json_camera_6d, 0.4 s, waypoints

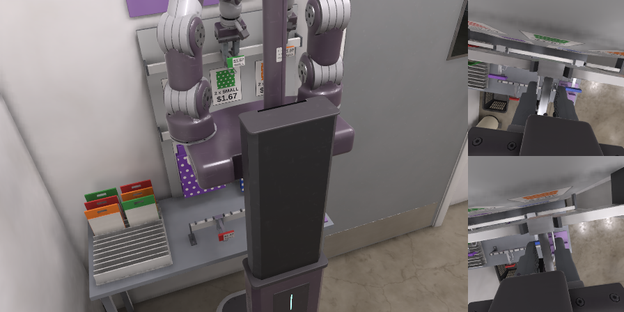R 157 -386 1362, -1 65 76, 95 -23 20, 26. L -13 -344 1325, -1 65 76, 95 -23 21, 27. Base. Camera 1184, -6 -79 -61
{"right": {"position": [0.157, -0.386, 1.362], "rotation": [-0.307, -0.725, 0.616, 0.952, -0.231, 0.203], "gripper": 0.026}, "left": {"position": [-0.013, -0.344, 1.325], "rotation": [-0.313, -0.724, 0.615, 0.950, -0.231, 0.211], "gripper": 0.027}, "base": [0.000, 0.000, 0.000]}

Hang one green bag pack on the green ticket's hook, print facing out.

{"right": {"position": [0.157, -0.396, 1.347], "rotation": [-0.307, -0.740, 0.598, 0.952, -0.231, 0.203], "gripper": 0.026}, "left": {"position": [-0.013, -0.355, 1.308], "rotation": [-0.312, -0.742, 0.593, 0.950, -0.231, 0.211], "gripper": 0.027}, "base": [0.000, 0.000, 0.000]}
